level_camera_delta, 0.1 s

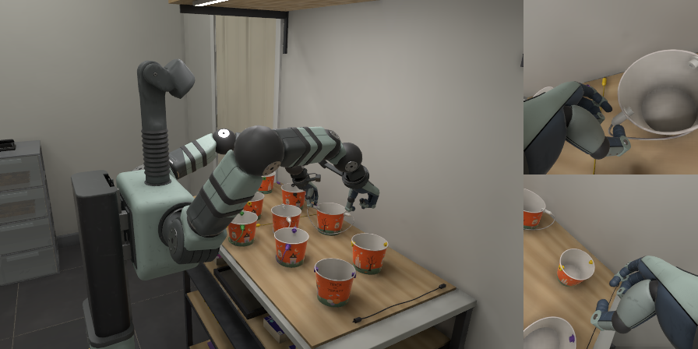R 267 417 950, -9 98 15, 88 1 48, 14, tips 14 21 91, 14 58 92, 5 36 62, -9 34 55. L 210 586 1365, 16 96 -22, -47 -12 -88, 14, tips 14 -21 91, 15 -58 92, 5 -37 63, -8 -34 55. Base. Camera 677, 1 32 95, 100 -2 0

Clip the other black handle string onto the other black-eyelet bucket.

R500500500500500500501t500500500i500500500m500500499r500500500 L494478505500500500501t500501500i500500500m500500500r500500499 B500500500
